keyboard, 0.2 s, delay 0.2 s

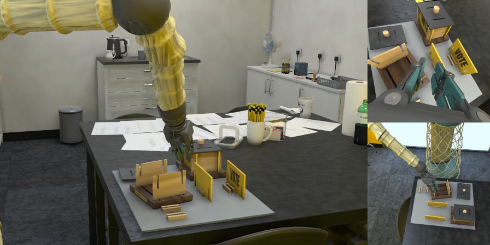R 9 457 1449, 18 79 59, 95 2 -31, 24. Camera 635, 0 24 97, 100 -1 0

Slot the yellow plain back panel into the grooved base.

> d6 f1 w5 q3
